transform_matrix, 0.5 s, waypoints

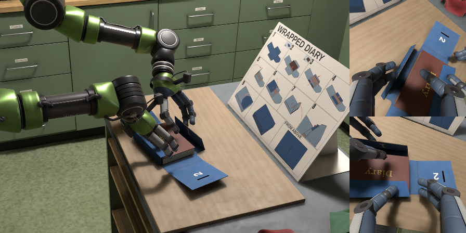R 481 -96 64, 58 2 -82, 36 -90 23, 42, tips 0 -30 146, 12 29 147, -12 29 146. L 558 5 60, 29 -52 -81, -74 -65 16, 49, tips 0 34 145, 12 -33 146, -12 -31 146. Base. Camera 214 -1104 799, 24 82 -52, 96 -26 3
right matrix: 0.734 0.360 0.575 0.481 0.428 -0.904 0.019 -0.096 0.527 0.232 -0.818 0.064; gripper: 0.042; thumb: 0.000 -0.030 0.146; index: 0.012 0.029 0.147; middle: -0.012 0.029 0.146
left matrix: 0.608 -0.741 0.287 0.558 -0.551 -0.653 -0.519 0.005 0.572 0.157 -0.805 0.060; gripper: 0.049; thumb: 0.000 0.034 0.145; index: 0.012 -0.033 0.146; middle: -0.012 -0.031 0.146
base: 0.000 0.000 0.000

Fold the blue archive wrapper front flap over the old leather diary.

right matrix: 0.738 0.364 0.569 0.479 0.436 -0.900 0.010 -0.097 0.515 0.241 -0.822 0.056; gripper: 0.047; thumb: 0.000 -0.035 0.147; index: 0.012 0.028 0.146; middle: -0.012 0.029 0.147
left matrix: 0.653 -0.724 0.223 0.568 -0.513 -0.640 -0.572 -0.006 0.557 0.259 -0.789 0.044; thumb: 0.000 0.035 0.146; middle: -0.012 -0.032 0.146
